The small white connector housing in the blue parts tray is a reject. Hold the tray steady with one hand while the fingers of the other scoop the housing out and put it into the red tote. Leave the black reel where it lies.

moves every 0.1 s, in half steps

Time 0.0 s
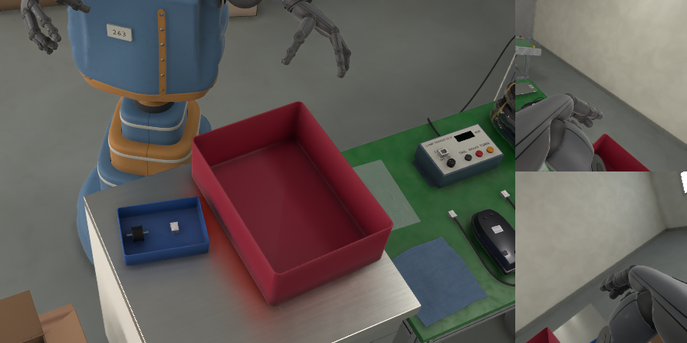C551 R422777560581546463460496408096t517487622i529606624m506607625r482607621e329801596 L550785548485556419401496515096t517513622i529394624m506393625r482393621e591777637

R499498502 L500498503
R499504502 L499504502
R499518502e499522494 L499516502e503528485
R497534500e500538490 L498532499e508562469
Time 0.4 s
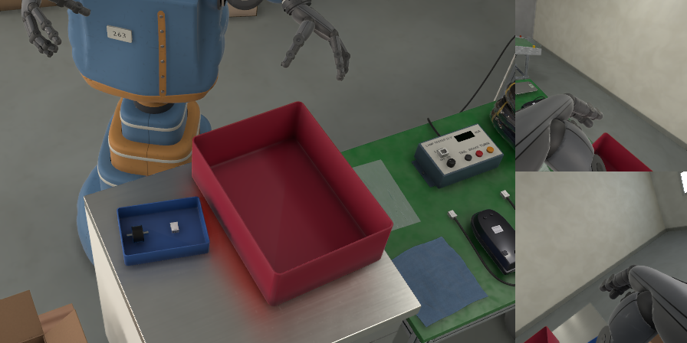C551 R422779560581546463460496408096t517487622i529606624m506607625r482607621e329803595 L550787548485556419401496515096t517513622i529394623m506393625r482393621e591780636

R500548497e499546487 L499550492503500500500e509576460
R500548500e499544487 L499556487504500501500e503564468
R499542502500500500500e500542486 L499556487504500501500e499550480
R498540499503500500500e502542484 L498550489503500500500e499540484
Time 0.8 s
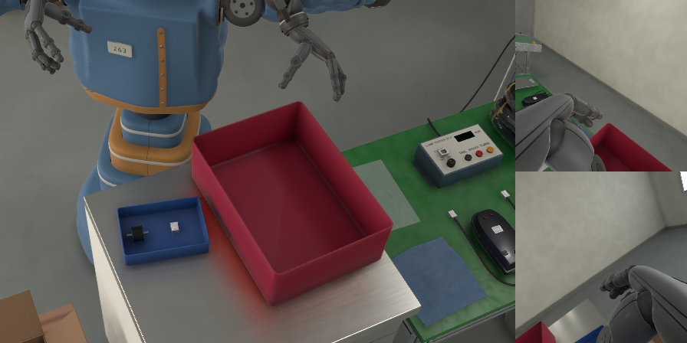C551 R422791559581546463460496408096t517487622i529606624m506607625r482607621e329813593 L550801545485559420401496515096t517513622i529394623m506393625r482393621e592795629

R499536494e502540484 L499540492503500500500e496532488
R498522496e502528487 L498522496e495520494
hold
R499496504
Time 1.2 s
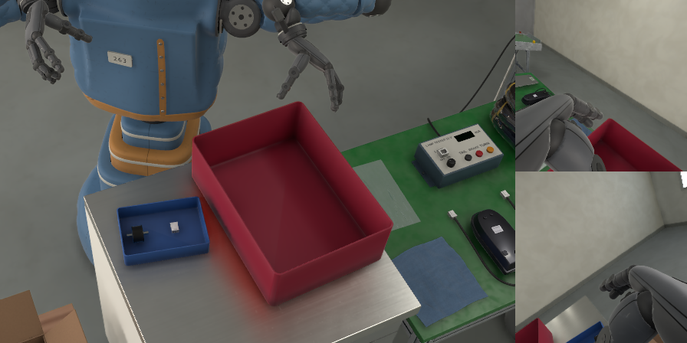C551 R421795558581546464460497408096t517487622i529606624m506607625r482607621e329818590 L550805543485560421401496515096t517513622i529394623m506393625r482393621e592800627

hold
hold
hold
Rt505503501i500504499m500501500
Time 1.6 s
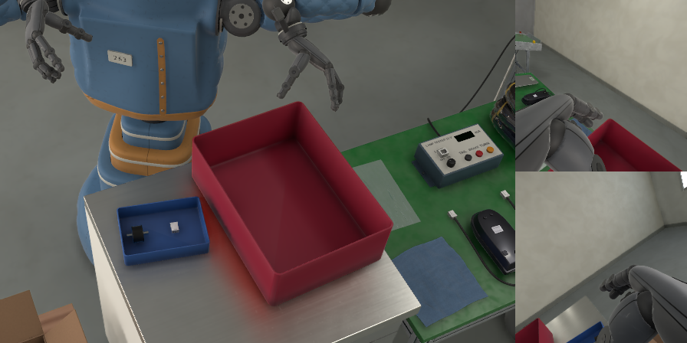C551 R421795558581546464460497408096t517487622i529606623m506607625r482607621e329818590 L550806543485560421401495515096t517513622i529394623m506393625r482393621e592800627

Rt529520503i502515492m500511498r500504499
Rt553554492i503527484m500526492r498517493
Rt551582471i504533475m500538482r497529484 L500498503
Rt526580463i503529474m500538475r497532478
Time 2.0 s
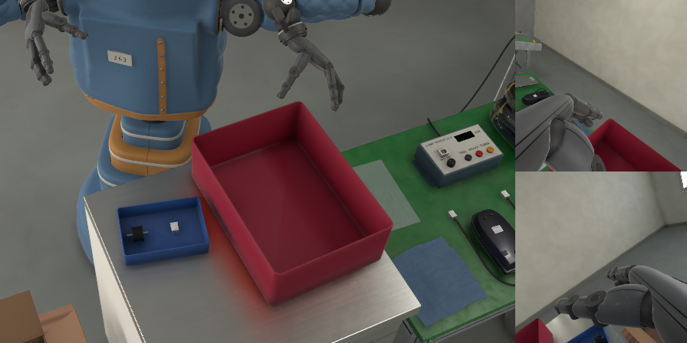C551 R421795558581546464460497408071t577549608i532634606m506639613r480629611e329818590 L550806543485560421401495515096t517513622i529394623m506393625r482393621e592800627

Ri502517482r498523481
Rr499513486
Rt495509495
hold
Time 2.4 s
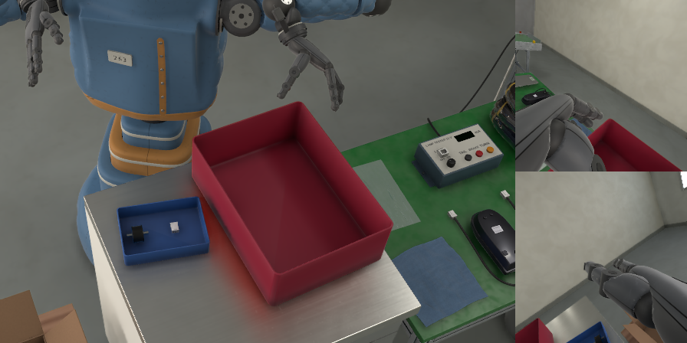C551 R421795558581546464460497408049t572586587i534646593m506656598r478646595e329818590 L550806543485560421401495515096t517513622i529394623m506393625r482393621e592800627

Lm500502500
Lm500519499r501511502
Lm500544486r504542495
Li500501500m500556464r505563468
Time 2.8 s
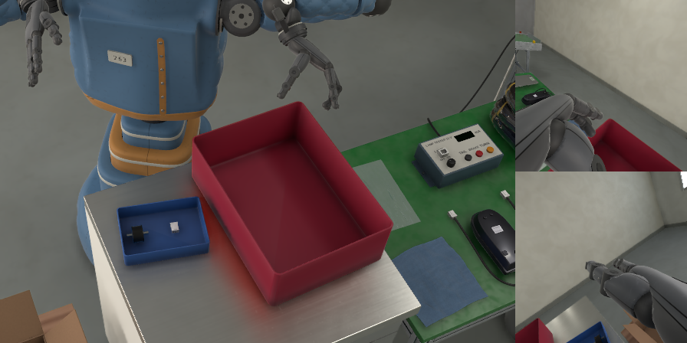C551 R421795558581546464460497408047t571587586i534646593m506656598r478646595e329818590 L550806543485560421401495515086t517513622i529394624m506425618r485421621e592800627

Lm500543457r504553450
Lm500520468r501526456
hold
Lm500502494r500501492
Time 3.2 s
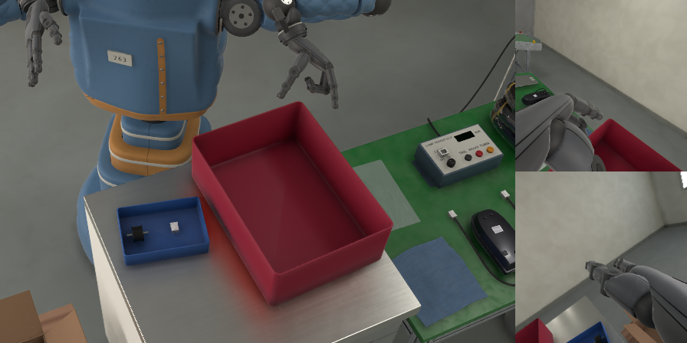C551 R421795558581546464460497408047t571587586i534646593m506656598r478646595e329818590 L550806543485560421401495515071t517513622i529395624m506456579r487461572e592800627

Li500501501m500500495r500499494
R504500498499498502500 L486498495t500494502i499511502
R511502488498496503500 L463498483500500497500t500489502i498517500e468408504
R518506478497496508500 L442496471501508491500t500488502i499514499e451386492
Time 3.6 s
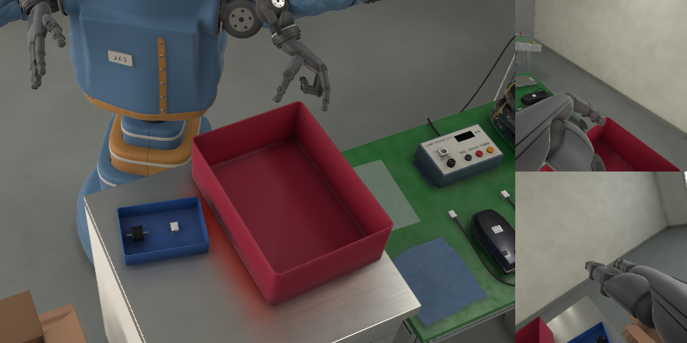C551 R423796556581548465462496407047t571587586i534646593m506656598r478646595e330819589 L545806541486560421401497516056t517505624i528409625m506456575r487460567e589791628

R522508472495494511500 L429496465505518486500t500489500i499510493e449402476
R528510468492492511500 L436496466506524482500t500490494i499510486
R530510465491490513500 L446496472506528477500t500491491i499511486
R534508466492488514500 L456494476506530477500t500489485i499510491
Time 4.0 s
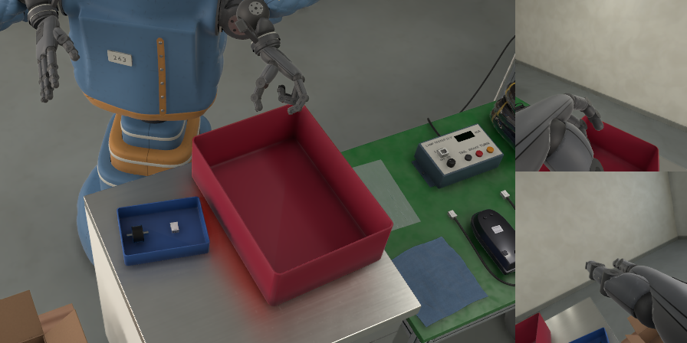C551 R430799548578554468470487406047t571587586i534646593m506656598r478646595e335820584 L531806533482566428407511534036t517492618i527423610m506456575r487460567e579774623

R534508466492490514500 L461494479508530479500t500489488i499510497
R532512466490490515500 L461496479506528477500t500489492i499506499
R529516466490490515500 L458496480506528477500t500490497i500504500
R525522469491490513500 L456496479506528477500t500495498i499507497m500500499r500500499
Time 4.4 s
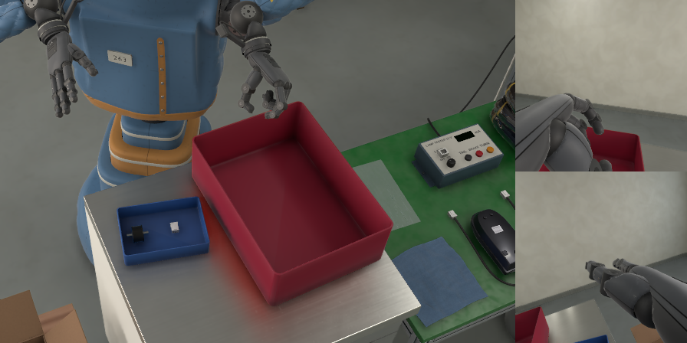C551 R437803540574561470480477405047t571587586i534646593m506656598r478646595e340821580 L522806528479574436419524554019t517479608i526431609m506456575r487460567e575769619

R523528475491490513500 L459494478506528477500t500500499i500501500m500500501r500500501
R519536479491490516500 L459494478506528477500t500499500m500500501r500500501
R518540481491490516500 L458496480506528477500t500500501i500499501m500500501r500500501
R516540484491490513500 L458498480506528477500t501493499i500507497m500500497r500500498
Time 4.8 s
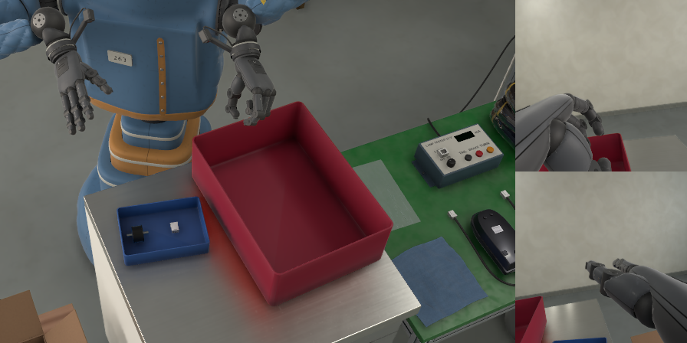C551 R441812534568567471491469405047t571587586i534646593m506656598r478646595e342825579 L513806523480581445438533571017t517478608i526432609m506456575r487460567e569765615

R514542488491490513500 L459500478506528477500t500498500i500499500m500500499r500500499e479490471
R511544491492490514500 L458504480506528477500e484498464
R509546491492490514500 L458506480506528477500r500500501e490508456
R509546491490490515500 L461508479506528477500m500500501e489510453
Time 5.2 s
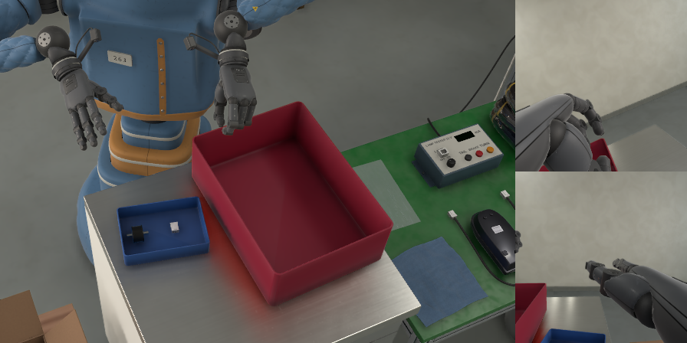C551 R443821532564572472501464407047t571587586i534646593m506656598r478646595e342830579 L505807518484586452458538583015t517475607i526431609m506456574r487460566e566764608

R507546493490490515500 L461514479506528477500e490514451
R508546496492488514500 L461518482506526477500e486510454
R508546496492488514500 L464520482508526479500e484508457
R505546496491490516500 L466522483506528477500e487514456
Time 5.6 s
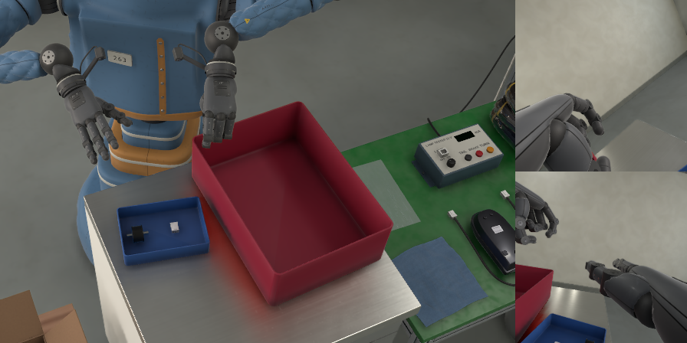C551 R445833530557578472515457411047t571587586i534646593m506656598r478646595e342834580 L496812513492592461487538592015t517476607i526431609m506456575r487460567e563766598

R504548498491490516500 L467526484506528477500e490520456
R504548498491490513500 L469530485506528477500e491524454
R504548498491490513500 L472532488506528477500e487518459
R504546498491490516500 L475534490506528477500e488518462
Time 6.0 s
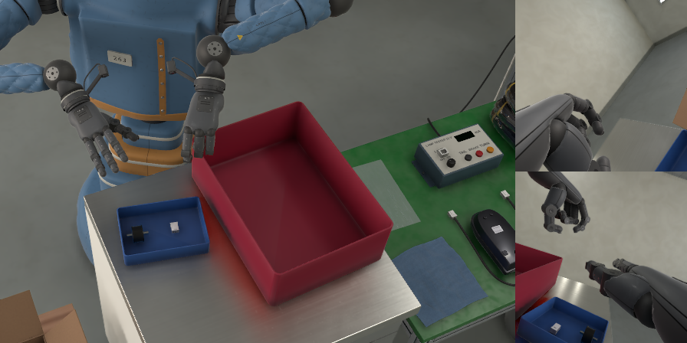C551 R446845529550582471527453416047t571587586i534646593m506656598r478646595e342838581 L489820510501594467514533594015t517476607i526431609m506456575r487460567e560770589

R504546501491490516500 L475536490508528479500e489524460
R504548501492490514500 L479540492508528479500e486520465
R503548500492490514500 L480540493506528477500e487524464
R502548501491490516500 L482540494506526477500e487526464
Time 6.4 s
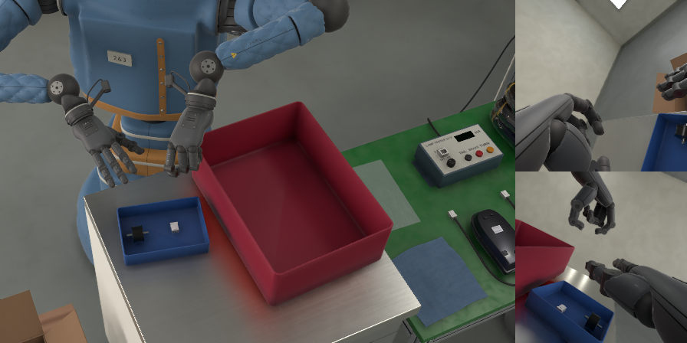C551 R447856528542585469539452421047t571587586i534646593m506656598r478646595e342841581 L485829508511595471538523589015t517476607i526431609m506456575r487460567e558774582

R503548502491490516500 L485540494506526477500e484524467
R502546501491490513500 L486542495506528477500e489528467
R502544501491490513500 L488544496506528477500e486526468
R500540503494490513500 L487558498508526479500e480522469
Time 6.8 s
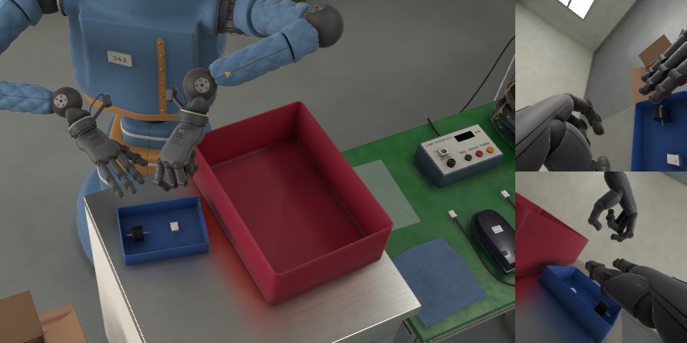C551 R447867528535587466550452428047t571587586i534646593m506656598r478646595e342844582 L482840506522594473559509580015t517476607i526431609m506456575r487460567e555780575

R502534504495492511500 L487574498506524482500e476526465
R500528503494494508500 L490578497504516488500
R500522503497496505500 L496570499502506494500
R500518503498498503500 L499556502
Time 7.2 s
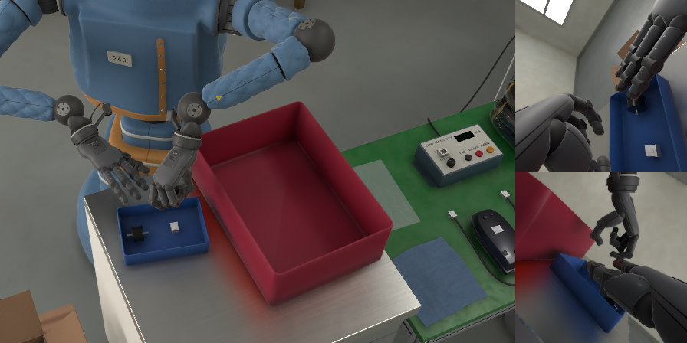C551 R447874528531588465556453432047t571587586i534646593m506656598r478646595e343846583 L481857505527592473567502574015t517476607i526431609m506456575r487460567e551785569

R500516503498498503500 L499544504
R500510503 L498524503
L499508502
hold
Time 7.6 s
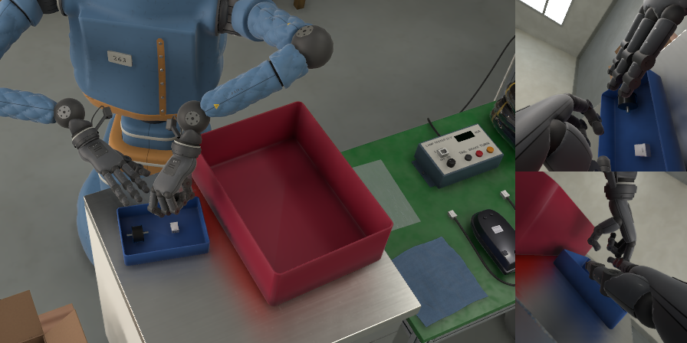C551 R447876528531588464557453433047t571587586i534646593m506656598r478646595e343847583 L481862505527593473567502574015t517476607i526431609m506456575r487460567e550788567

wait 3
L500496503
R499494504 L499494504
L499494504
hold
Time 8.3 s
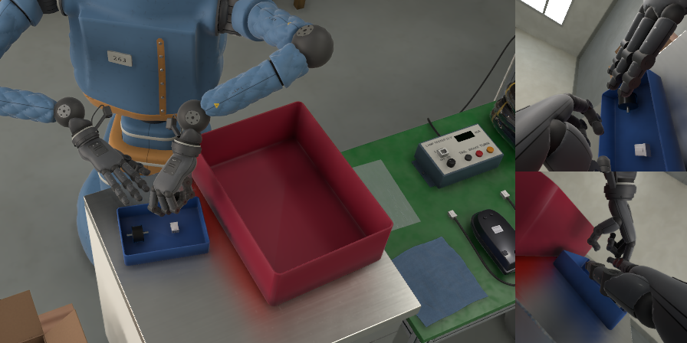C551 R447876528531588464557453433047t571587586i534646593m506656598r478646595e343847583 L481861505527593473567502574015t517476607i526431609m506456575r487460567e550787567

hold
R498518499 L501516498502498501500
R498538499499498502500 L502536494503496502500
R498544499m500501499 L501550496506494502500
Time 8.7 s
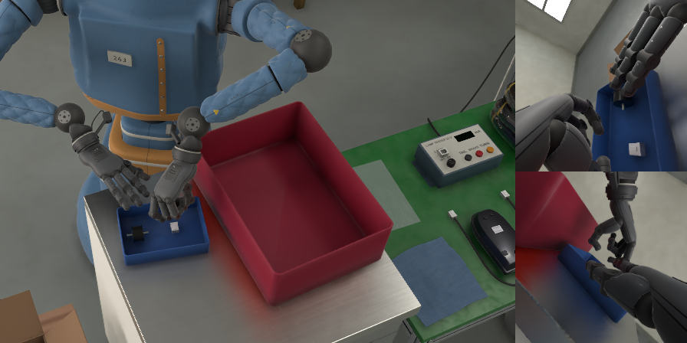C551 R447881528530588464558453433047t571587586i534646593m506656598r478646595e343849584 L481867504526593476565501576015t517476607i526431609m506456575r487460567e550790566

R499538502 L501552498506494502500
R500528503e506530512 L502548501e496536482
R500522503e508538516 L500538503
R500516503e507536515 L499528504
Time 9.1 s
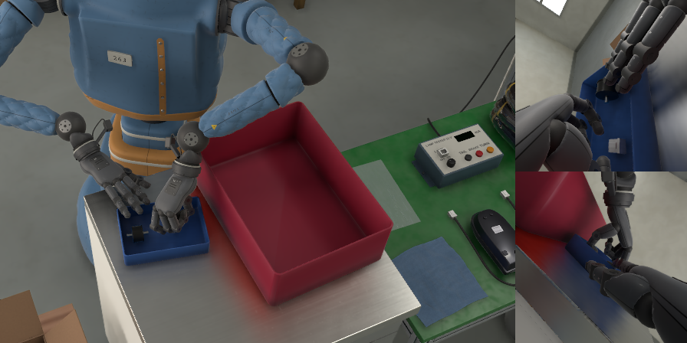C551 R447888528530588464558453433048t571587586i534646592m506656597r478646595e344856587 L481877504526594478564500577015t517476607i526431609m506456575r487460567e549796562

R499512502e506526512 L499524504
Re504514505 L499518502
R499504502r500502498 L499512502
hold
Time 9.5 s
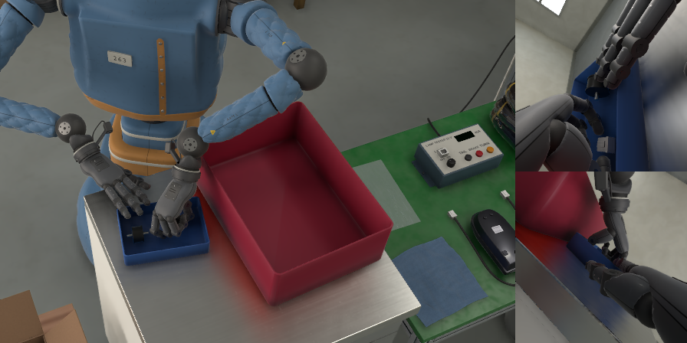C551 R447889528531588464558452434049t571587586i534647590m506657597r478648593e345860589 L481882504526594478564500577015t517476607i526431609m506456575r487460567e548799561

Ri500498503r500501498 L500498503
Rr500500499
hold
Ri500497504r500500501
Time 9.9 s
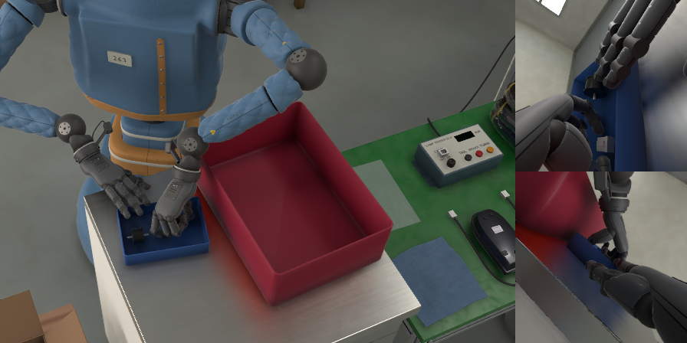C551 R447889528531588464558452434049t571587586i534647591m506657597r478648592e345860589 L481881504526594478564500577015t517476607i526431609m506456575r487460567e548799561

hold
Ri500496505
hold
hold
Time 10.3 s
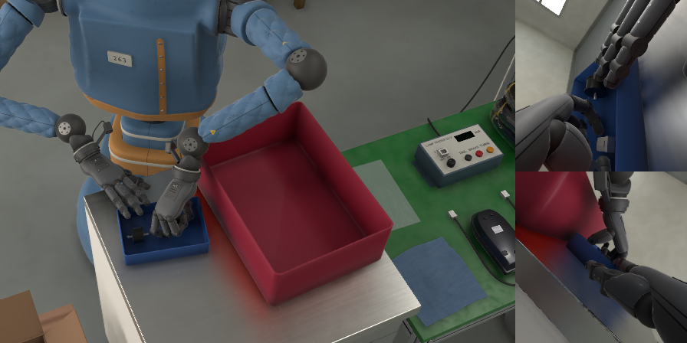C551 R447889528531588464558452434048t571587586i534647591m506657597r478648593e345860589 L481881504526594478564500577015t517476607i526431609m506456575r487460567e548799561

hold
Ri500496505 L499498502t500496500i500504500
Lt500495500i500505500
hold
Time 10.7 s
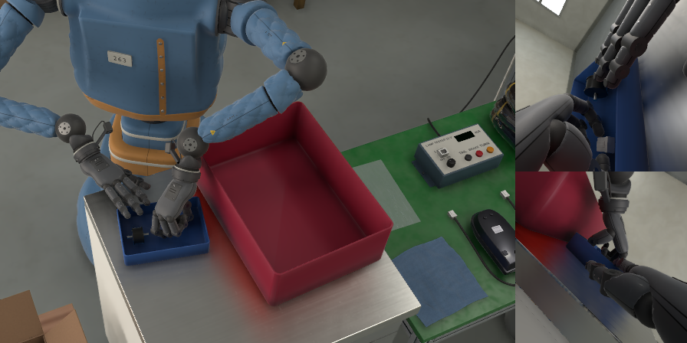C551 R447889528531588464558452434048t571587586i534647591m506657597r478648593e345860589 L481882504526594478564500577011t517473607i526434609m506456575r487460567e548799561

Ri499496506 Li500505500
Li500505500
Lt500499500
Lt500502500i500501500
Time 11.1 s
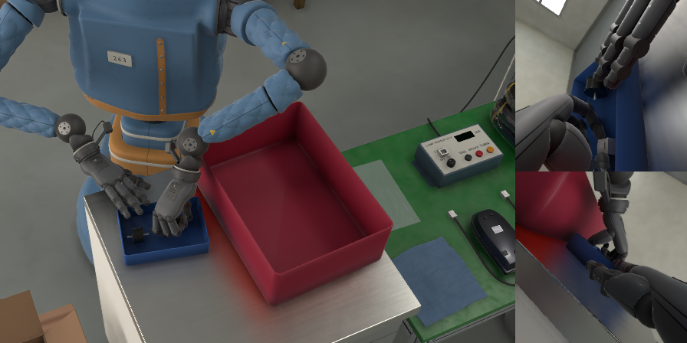C551 R447889528531588463558452434048t571587586i534646592m506657597r478648593e344860589 L481881504526594478564500577007t517471608i525439609m506456575r487460567e548799561

Ri499495506 Lt500499499i500502499m500500499r500500499
Lt501496498i500504498m500500497r500500497
Li500505497
Lm500500497r500500497
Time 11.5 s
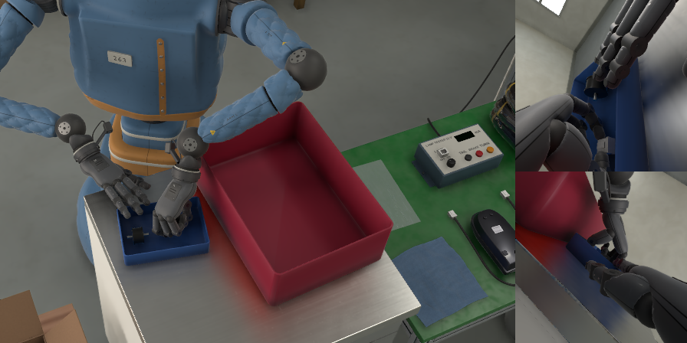C551 R447889527531588463557452434048t571587586i534646592m506657597r478648593e344860589 L481882504526594478564500577006t518470607i525439609m506456572r487460564e548799561

Lt500495499i499506497m500500497r500500497
Lm500500497r500500497
Lm500500497r500500497
Li499506497m500500497r500500497
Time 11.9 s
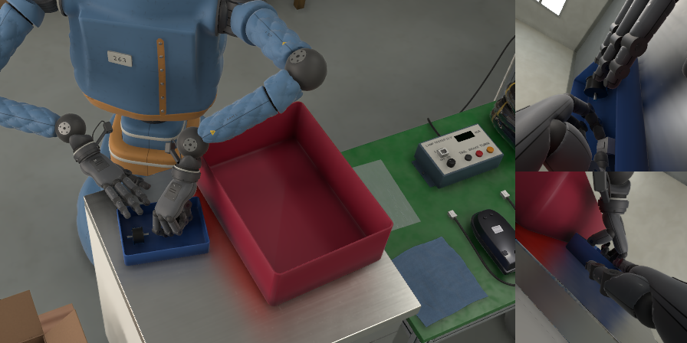C551 R447889528531588463557452434048t571587586i534646592m506657597r478648593e344860589 L481882504526594478564500577005t517470607i525440609m506456569r487460561e548799561

L502494501t501495499m500500497
L502488501m500500497r500499497
L499478502
L499466502i500507497m500499497
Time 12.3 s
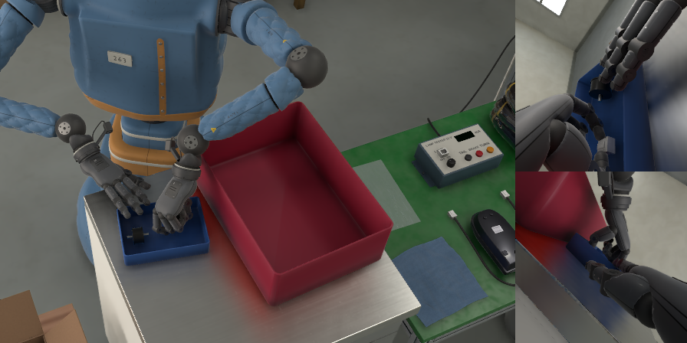C551 R447889527531588463557452434048t571587586i534646592m506657597r478648593e344860589 L481878504526594478564500577005t517469607i525440609m506456565r487459557e548798561

L500452503r500499499
L500432503
L502416504t500494498i499507497r500499499
L509404504
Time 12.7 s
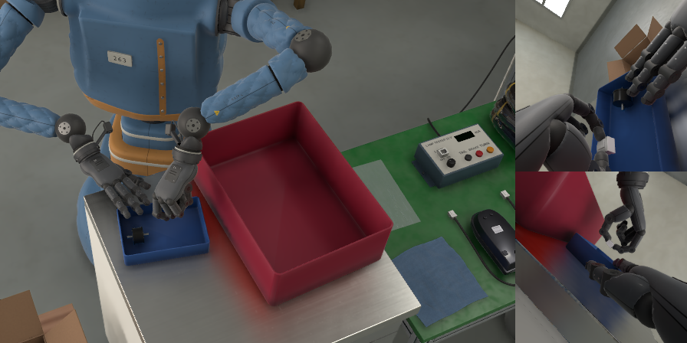C551 R447889527531588463557452434048t571587586i534646592m506657597r478648593e344860589 L481863505526594478564500577005t517469607i525441609m506455563r486458556e550789566

L518398506498502499500e521464532
L531400508t501496499i500505497
L546408511t501498500i500503498m500500501r500500501
L566422515498500499500m500500502r500500502
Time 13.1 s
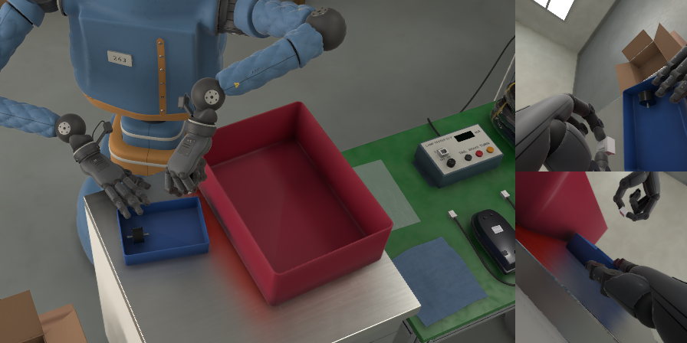C551 R447889528531588463558452434048t571587586i534646592m506657597r478648593e345860589 L490842506526594477565501576005t517470608i525441609m506455564r486458557e557782575

L580442518498502499500m500501503r500501503
L593464522498502499500t501497499i500504498
L598484521
L600504522498500499500e569554551
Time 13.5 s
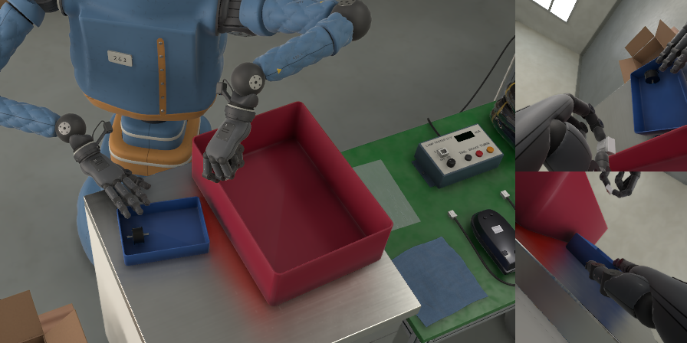C551 R447889528531588463557452434048t571587586i534646592m506657597r478648593e344860589 L511836510526593475566502575005t517470608i525441609m506456566r487459559e573786588

L595524521t500496499
L585546519500502497500m500499499r500499499
L570566515
L552582513498502499500
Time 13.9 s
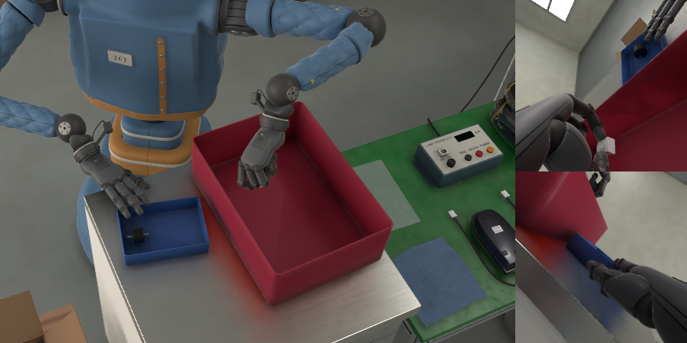C551 R447889527531588463557452434048t571587586i534646592m506657597r478648593e345860589 L529848514527593474567502574005t517470608i525441609m506455566r487458558e585800599

L535590510
L520594507
L509592504
L504578505
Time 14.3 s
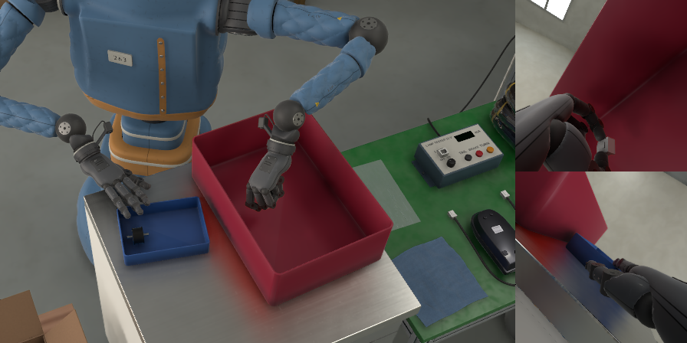C551 R447889527531588463557452434048t571587586i534646592m506657597r478648593e345860589 L533869515527593474567502574005t517470608i525441609m506455565r487458558e588809602

L499560504e498518486
L498544503e494514484
L499532502
L499522502m500500499
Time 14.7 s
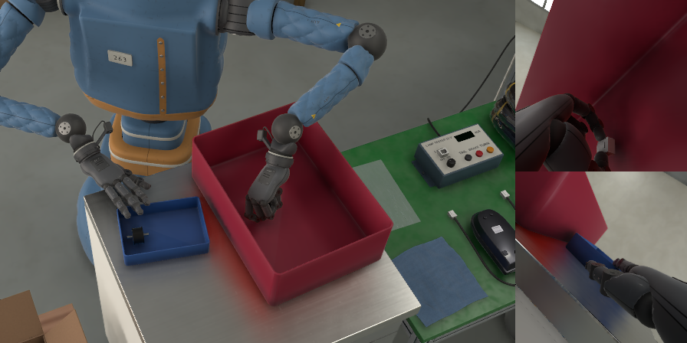C551 R447889527531588463557452434048t571587586i534646592m506657597r478648593e345860589 L533878515527593473567502574005t517470608i525441609m506455565r487458558e588812600

L499514502
L499504502
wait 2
Lt501498499i500503498
Lt500499500i500501500
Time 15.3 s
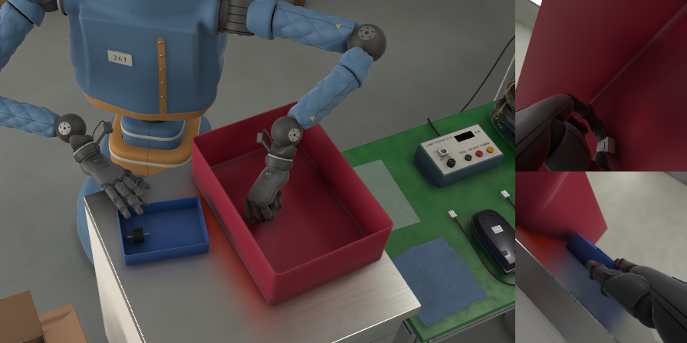C551 R447889527531588463557452434048t571587586i534646592m506657597r478648593e345860589 L533881515527593473567502574005t517470608i525441609m506455565r487458558e588812599

Lt500501500i500499500
Lt500502500i500498500
Lt500502500i500498500
Ri499495506 Lt500503500i500497500
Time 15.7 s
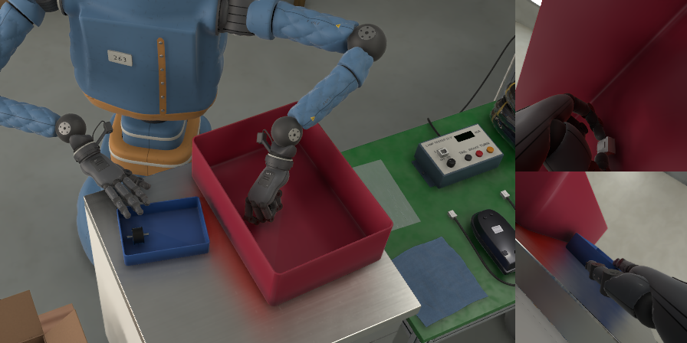C551 R447889527531588463557452434048t571587586i534646592m506657597r478648593e345860589 L533881515527593473567502574008t517471608i525439609m506455565r487458558e588812599

Lt500505501i501493500m500501503r500501502
Lt500503500m500500505r500501505
Lm500501507r500501505
Lm500500506r500501505
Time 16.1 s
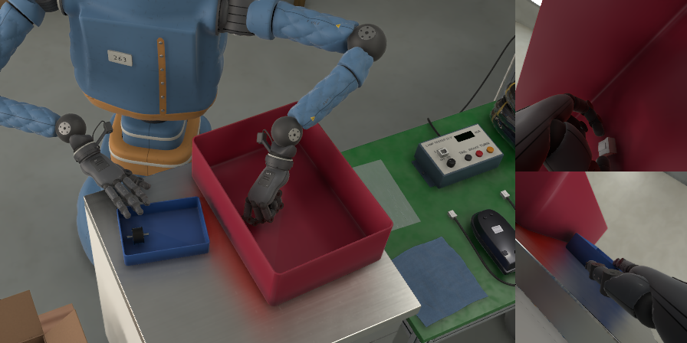C551 R447889527531588463557452434048t571587586i534646592m506657597r478648593e345860589 L533881515527593473567502574014t517475608i526432609m506456569r487459562e588812599

R498500503 L498494503m500500505r500501504
R498492503 L499482502m500500503
R496480502 L499464502t500504500i500497500m500500502
R494466505 L497444505t501509500i501491499r500500501
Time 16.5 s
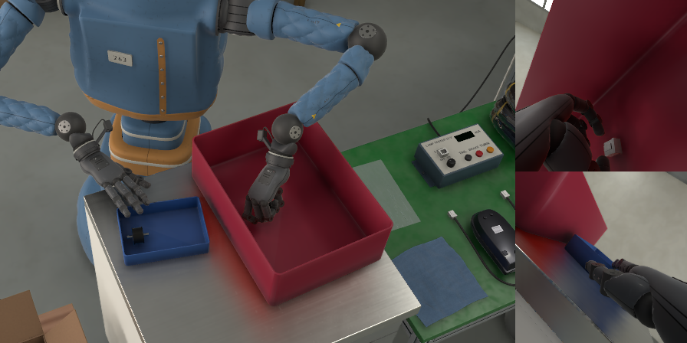C551 R447887528531588464558452434047t571587586i533644595m506657597r478648593e344859588 L534878515527593473567502574014t517475608i526432609m506456574r487460566e588811600

R486452510502500501500i500499501 L496428509t500511502i501489501
R467440518i500504496 L496410519i501492501
R449438527i501504495 L495398528t500504501
R435448537 L491394533
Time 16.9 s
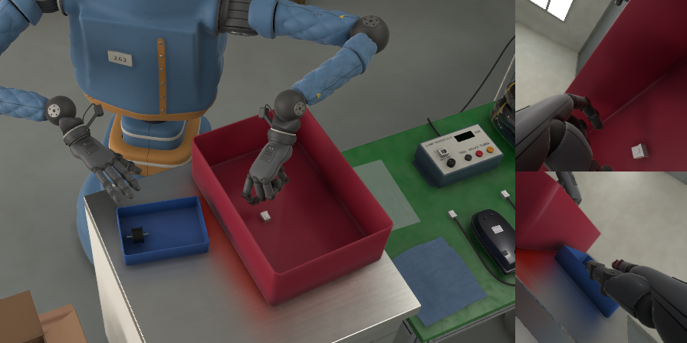C551 R440875531530588464558453433047t571587586i534645594m506657597r478648593e337850590 L533858518526593473567502574031t517486609i527421610m506456575r487460567e590810605

R429462538i500501499 L492400536
R437472534 L493412534
R449480527 L495426528
R459488523 L497444522
